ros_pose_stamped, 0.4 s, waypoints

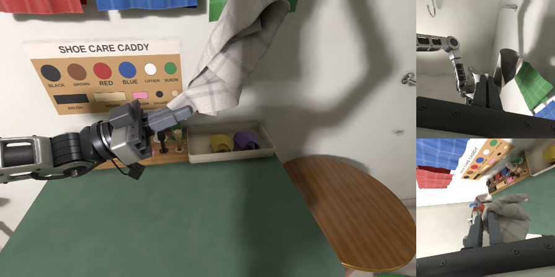R 437 -129 1293, 45 66 -60, -3 -66 -75, 12. L 440 -27 1090, 6 -96 28, 99 9 11, 2. Base. Head -10 37. Camera 125 -15 1265, 79 -14 -60, -17 -98 0
right_pose: {position: {x: 0.4369, y: -0.1294, z: 1.2932}, orientation: {x: -0.886, y: 0.110, z: -0.206, w: 0.400}}
right_gripper: {position: 0.0117}
left_pose: {position: {x: 0.4402, y: -0.0265, z: 1.0904}, orientation: {x: 0.435, y: 0.414, z: -0.514, w: 0.613}}
left_gripper: {position: 0.0020}
base: {forward: 0.0000, left: 0.0000, turn_left: 0.000}
head: {pan: -0.174, tilt: 0.646}

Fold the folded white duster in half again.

right_pose: {position: {x: 0.4362, y: -0.1551, z: 1.2693}, orientation: {x: -0.888, y: 0.110, z: -0.206, w: 0.396}}
right_gripper: {position: 0.0095}
left_pose: {position: {x: 0.4403, y: -0.0049, z: 1.1055}, orientation: {x: 0.479, y: 0.467, z: -0.418, w: 0.614}}
left_gripper: {position: 0.0030}
